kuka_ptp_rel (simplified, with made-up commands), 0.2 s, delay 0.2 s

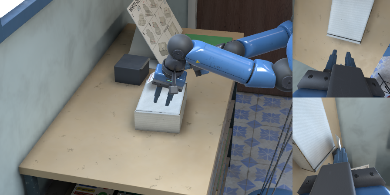R joints -33 -11 100 -61 -45 -21, 524 -90 160, 93 -13 -36, 35 -5 93, 0. L joints -4 12 98 12 -94 -88, 556 132 160, 25 -23 -94, -96 5 -27, 28. Torso joints 800. Base. Camera 492 1469 976, 7 -85 -52, -100 -7 -2

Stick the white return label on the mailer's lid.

R: PTP_REL {A1 -0.49, A2 0.33, A3 -0.14, A4 0.30, A5 -0.67, A6 -0.23}
L: PTP_REL {A1 -0.12, A2 -0.09, A3 0.20, A4 -0.08, A5 -0.06, A6 0.11}
